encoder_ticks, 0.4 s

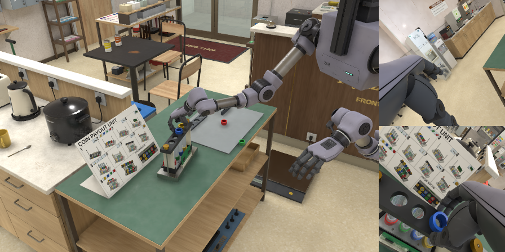R joints 38 3 54 -25 -67 50, 662 -373 201, -1 1 -100, 68 -73 -1, 43, tips 15 17 124, 23 75 125, 5 75 125, -12 42 57, -28 39 52. L joints 0 12 138 7 -80 11, 470 293 367, 34 -3 -94, -94 -3 -33, 96, tips 15 12 123, 26 -105 124, 5 -106 125, -16 -106 122, -40 -102 103. Torso joints 669. Base. Camera 1179 941 1116, -34 -77 -53, -91 42 -3
2481,2083,2658,1765,1284,2621,43,15,17,124,23,75,125,5,75,125,-12,42,57,-28,39,52,2048,2181,3614,2129,1133,2173,96,15,12,123,26,-105,124,5,-106,125,-16,-106,122,-40,-102,103,669,0,0,2048

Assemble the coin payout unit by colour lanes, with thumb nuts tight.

2482,2083,2658,1765,1284,2621,50,15,14,124,24,79,125,5,79,125,-12,41,66,-27,38,59,2048,2181,3614,2129,1132,2173,96,15,12,123,26,-105,124,5,-106,125,-16,-106,122,-40,-102,103,669,0,0,2048
